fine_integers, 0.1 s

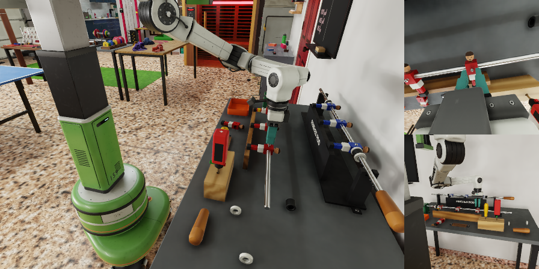R 754 -40 943, 0 0 -100, 0 -100 0, 20. Base. Camera 693 -782 1366, -23 83 -50, 96 26 0
75443,-4044,94293,31395,-1,-67,1966,0,0,0

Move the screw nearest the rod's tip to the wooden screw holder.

75487,-4134,93957,31399,-27,-62,1966,1,0,2
